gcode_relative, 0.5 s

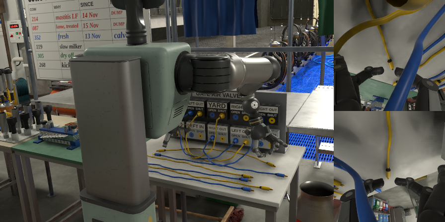R 590 -280 43, -10 -35 -93, 90 -43 7, 21, tips 0 -20 129, 23 102 129, 0 19 131, -23 103 129. L 551 219 42, -1 36 -93, -95 -28 -10, 21, tips 0 20 129, 23 -102 130, 0 -19 130, -23 -103 129. Base. Camera -842 -633 668, 83 49 -27, 50 -87 -6

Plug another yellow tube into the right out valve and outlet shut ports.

T1 G91 G1 X0.3 Y0.3 Z-0.1 A0.0 B0.0 C0.0 S20.9
T2 G91 G1 X-8.1 Y-12.8 Z2.6 A-0.1 B-0.1 C-5.6 S21.1
T2 M100 (index) 0.0 -3.0 -5.0
M100 (base) 0.1 0.2 0.1
